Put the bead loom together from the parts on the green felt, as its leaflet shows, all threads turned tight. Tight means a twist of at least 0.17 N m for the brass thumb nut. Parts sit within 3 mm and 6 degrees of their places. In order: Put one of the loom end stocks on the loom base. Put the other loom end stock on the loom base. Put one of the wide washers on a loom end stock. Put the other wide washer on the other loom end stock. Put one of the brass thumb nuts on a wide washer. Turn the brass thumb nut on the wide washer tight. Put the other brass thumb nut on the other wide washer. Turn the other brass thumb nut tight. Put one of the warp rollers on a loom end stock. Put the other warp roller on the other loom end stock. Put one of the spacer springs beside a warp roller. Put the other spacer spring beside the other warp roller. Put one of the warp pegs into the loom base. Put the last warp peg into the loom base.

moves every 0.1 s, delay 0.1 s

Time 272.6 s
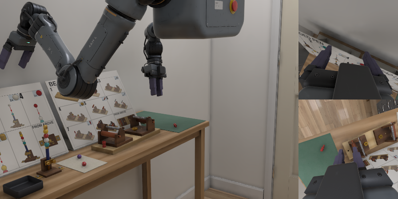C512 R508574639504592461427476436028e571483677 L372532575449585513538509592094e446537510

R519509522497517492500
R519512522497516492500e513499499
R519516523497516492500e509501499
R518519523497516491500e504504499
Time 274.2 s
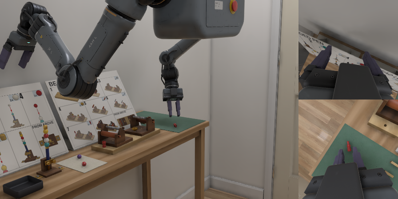C512 R528603660505586449400500490028e575494675 L372532575449585513538509592094e446537510

R500517494500500501500
R500516495
R501515496
R501512497
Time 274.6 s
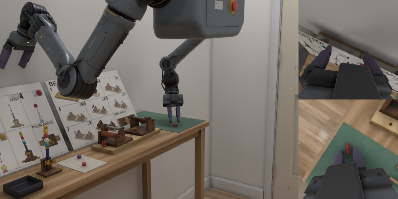C512 R528611657505586449400499490028e573498673 L372532575449585513538509592094e446537510

R500507498
R500502500
hold
R500500500501500500472
R500500500
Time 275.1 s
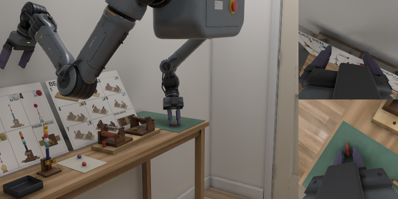C512 R528613657505586449401499490028e572499673 L372532575449585513538509592094e446537510

hold
hold
hold
hold
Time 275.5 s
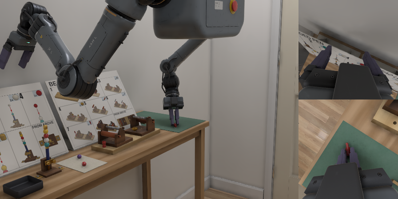C512 R528613657505586449401499490013e573499673 L372532575449585513538509592094e446537510

hold
hold
R498489499500498502500
R496480498500496506500
R494481497502494510500
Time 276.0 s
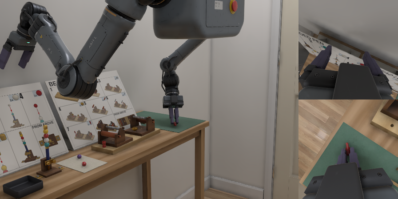C512 R527609656502586450401495487012e576496674 L372532574449585513538509592094e446537510

R493486495502492513500
R491490494502491515500
R490494495503490515500
R491496495504490515500
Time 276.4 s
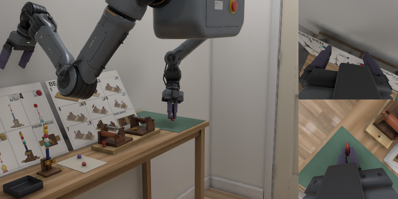C512 R523604654491588453407476473012e584493674 L372532575449585513538509592094e446537510

R491496495504490515500
R491496495505491515500
R491497496505491514500e511494499
R491498495505490514500e509495499
